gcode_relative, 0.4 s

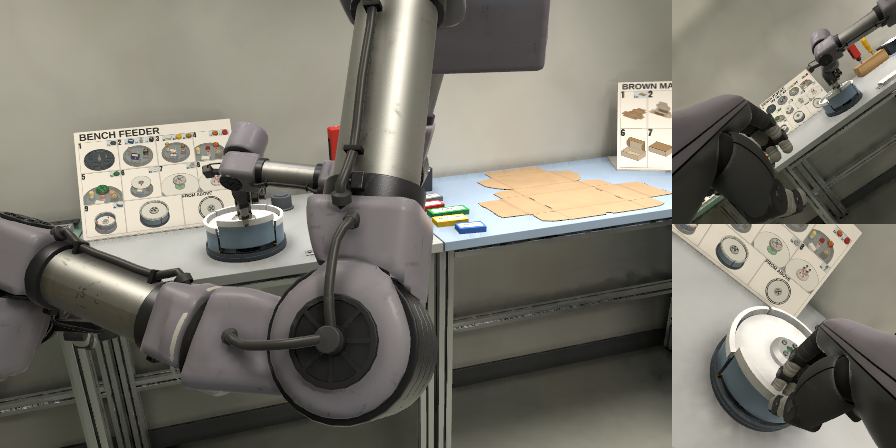R 497 -359 103, 3 -6 -100, 49 -87 6, 3, tips 15 37 124, 21 55 125, 5 55 125, -12 42 56, -28 40 52. L 430 220 176, 25 -50 -83, -36 74 -56, 40, tips 15 -20 124, 23 -75 125, 5 -74 125, -11 -40 66, -27 -37 59. Base. Camera -47 716 503, 28 -90 -34, -96 -27 -6

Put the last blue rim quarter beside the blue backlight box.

T1 G91 G1 X0.1 Y-0.1 Z-16.8 A0.0 B0.0 C0.0 S0.1
T2 G91 G1 X0.0 Y0.0 Z0.0 A0.0 B0.0 C0.0 S39.5
